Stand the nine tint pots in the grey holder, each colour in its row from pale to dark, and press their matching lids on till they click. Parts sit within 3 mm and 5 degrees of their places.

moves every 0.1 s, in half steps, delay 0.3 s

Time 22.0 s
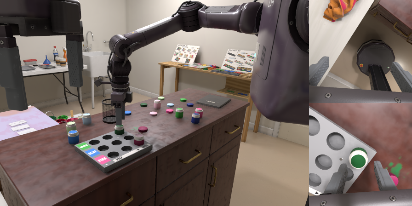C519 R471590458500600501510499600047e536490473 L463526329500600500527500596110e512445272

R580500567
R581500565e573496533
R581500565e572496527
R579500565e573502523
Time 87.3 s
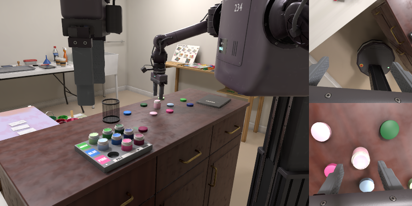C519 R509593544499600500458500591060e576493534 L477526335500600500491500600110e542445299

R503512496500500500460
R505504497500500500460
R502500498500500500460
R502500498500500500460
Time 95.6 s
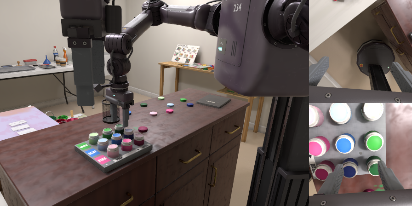C519 R470589447500600500429500571060e501486505 L477526335500600500491500600110e542445298

R533508599e580524559
R539510598
R542508594
R547508591
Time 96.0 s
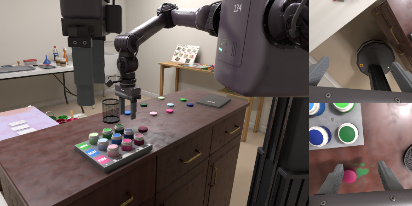C519 R476591472500600500429500571060e518488521 L477525335500600500491500600110e542445298

R549508590
R553508588
R556508587
R558510583
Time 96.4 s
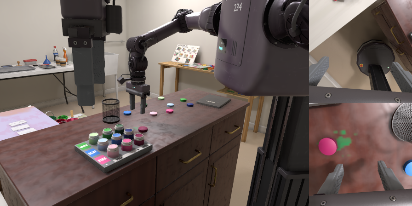C519 R486593494500600500429500571060e538493532 L477526335500600500491500600110e542445298

R557512573
R546516556
R533522539
R519516518
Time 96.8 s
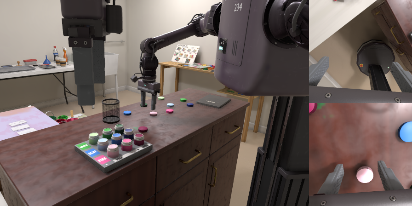C519 R498596513500600499429500571060e560497535 L477525335500600500491500600110e542445298

R505504503
hold
hold
hold
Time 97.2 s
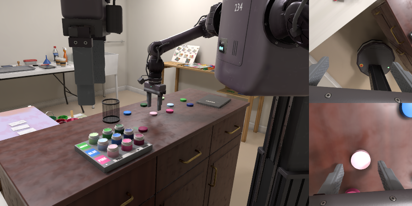C519 R504599520500600499429500571060e569498535 L477526335500600500491500600110e542445299

hold
R503498496
R503498495
hold
hold
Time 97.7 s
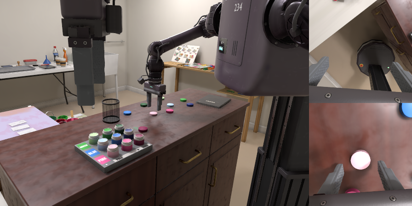C519 R504599520500600500429500571060e569498535 L477526335500600500491500600110e542445299

hold
R500512500
R498528500
R500532500
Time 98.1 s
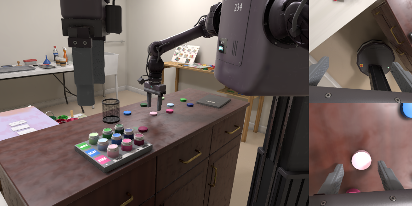C519 R504599520500600500429500571060e569498535 L477526335500600500491500600110e542445299

R500526498
R502516498
R502506498500500500460
R503502496500500500460
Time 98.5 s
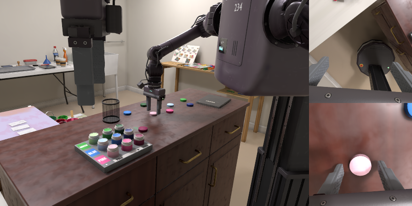C519 R503605520500600500429500571060e566497535 L476526335500600500491500600110e542445299

R502500498500500502460
R502500498
R502498498502500500460
R502498498502500500490
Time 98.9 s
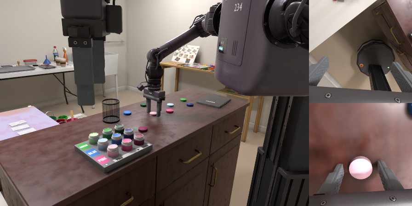C519 R503607520500600500429500571056e564497535 L477526335500600500491500600110e542445298

R500498498500500500490
R500498498500500500490
R502498498
hold
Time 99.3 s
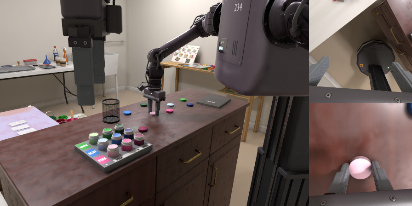C519 R503607520500600500429500571039e564497535 L477526335500600500491500600110e542445299

hold
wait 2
R497470493
R491442484
R475446462
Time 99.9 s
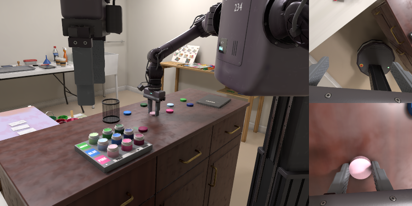C519 R503607520500600500429500571039e564497535 L477526335500600500491500600110e542445299

R456464438
R445476421
R440480412
R444482407498500500500
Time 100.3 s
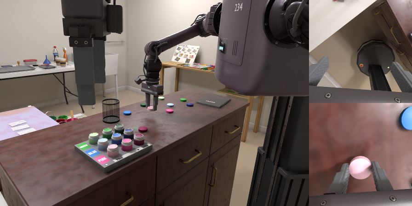C519 R499598514499600500429499571039e564497535 L477525335500600500491500600110e542445299

R450482404
R457480401
R461480400
R462482398
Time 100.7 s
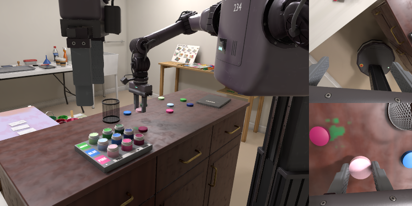C519 R486594495500600500429500571039e544494533 L476526335500600500491500600110e542445299

R464486399e407490444
R470488398e411492435
R475488395e418492432
R481488394
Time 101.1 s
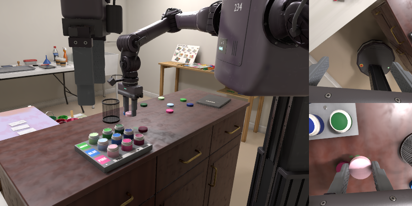C519 R476590472500600500429500571039e524493525 L477525335500600500491500600110e542445298

R485490393
R489490394
R491490394
R497490397e452496415
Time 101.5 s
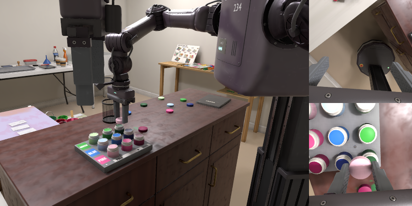C519 R471588449500600500430500571039e505491511 L476526335500600500491500600110e542445298

R502492402e459480412
R504502421e469486420
R503514444
R504512472
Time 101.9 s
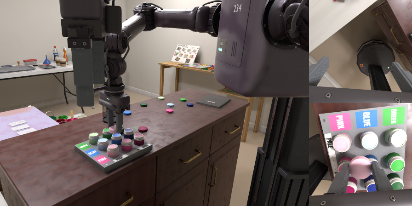C519 R469586425500600500429500571039e493491493 L476526335500600500491500600110e542445298

hold
hold
hold
hold
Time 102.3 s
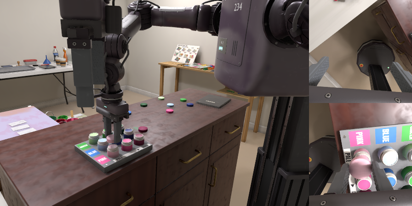C519 R469588414500600500429500571039e489490480 L477526334500600500491500600110e542445298

R502500500
R502500502
R501502504
hold
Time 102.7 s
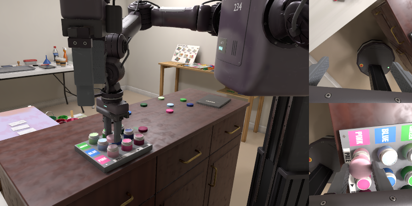C519 R469588415500600500429500571039e489490480 L477526335500600500491500600110e542445298

hold
hold
R502514502
R502528502
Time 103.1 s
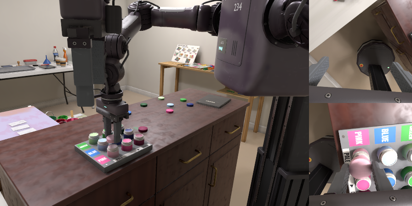C519 R469589415500600500429500571039e489491481 L477526335500600500491500600110e542445298

R502528502
R502522502
R502518500
R504516501
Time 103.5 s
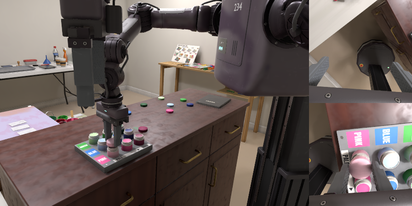C519 R469593415500600500430500571039e488493480 L477526335500600500491500600110e542445298

R504512501
R504512501
hold
R502510502
